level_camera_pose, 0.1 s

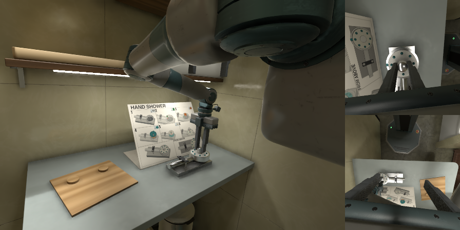R 116 -27 549, 1 100 -1, -85 1 -53, 128. L 162 327 753, 0 100 0, 68 0 -74, 29. Base. Camera 406, 2 22 97, 100 -8 0
R529493387501600499415501447128 L540582438500600500568500426029 B500500500

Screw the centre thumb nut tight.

L540582438500600500568500426044
